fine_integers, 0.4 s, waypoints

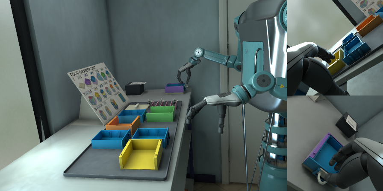R 337 -594 872, 2 -3 -100, 96 -28 3, 19, tips 16 30 124, 22 65 125, 4 64 125. L 388 243 883, 42 0 -91, -91 0 -42, 96, tips 15 12 123, 21 -106 124, 4 -106 125. Base. Camera 550 993 1184, 5 -97 -23, -100 -2 -9
33664,-59358,87233,24882,18647,15,1931,1577,2999,12430,2248,6455,12544,427,6405,12484,38781,24308,88276,-19804,19789,-4336,9600,1518,1200,12309,2121,-10568,12423,411,-10621,12529,0,0,0

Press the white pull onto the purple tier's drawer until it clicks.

34719,-59197,87013,25400,19355,-855,5449,1536,1184,12434,2124,8190,12543,427,8075,12485,38789,24306,88272,-19805,19789,-4337,9600,1517,1197,12310,2121,-10565,12425,411,-10618,12530,2,5,0
